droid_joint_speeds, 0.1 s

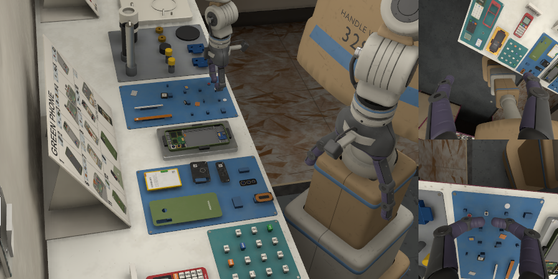R joints 16 93 -107 114 2 -20 26, 14 -506 28, 0 0 -100, 46 89 0, 10, tips 0 -14 130, 0 13 131. L joints 129 11 -107 89 -82 38 -104, 386 136 416, 0 0 -100, 0 -100 0, 126, tips 0 75 146, 0 -74 147. Torso joints 597. Base. Camera 1002 404 1096, -53 -49 -69, -72 69 6

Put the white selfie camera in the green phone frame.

[-0.03, -0.01, -0.04, -0.02, 0.07, -0.02, 0.06, 0.92, 0.000, 0.000, 0.000, 0.000, 0.000, 0.000, 0.00, 0.00, 0.00, 0.00, 0.00, 0.00, 0.00, 0.00, 0.000, 0.000, 0.000, 0.000, 0.000, 0.000, 0.000, 0.000, 0.000, 0.00]
